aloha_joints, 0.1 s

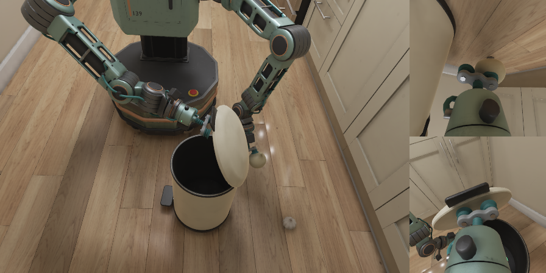R joints 103 -1 46 81 -25 12 112, 612 209 536, 38 90 -21, 92 -38 0, 40. L joints 89 34 9 106 -6 57 -25, 466 396 195, 63 21 -75, -28 96 4, 0. Torso joints 195. Camera 1081 155 1104, -61 5 -79, 0 100 6
[1.560, 0.587, 0.158, 1.856, -0.105, 0.991, -0.443, 0.00, 1.789, -0.021, 0.807, 1.413, -0.439, 0.205, 1.961, 1.00, 0.195]

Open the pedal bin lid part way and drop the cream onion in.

[1.567, 0.574, 0.115, 1.853, -0.185, 0.968, -0.478, 0.00, 1.790, -0.021, 0.807, 1.413, -0.438, 0.206, 1.961, 1.00, 0.195]
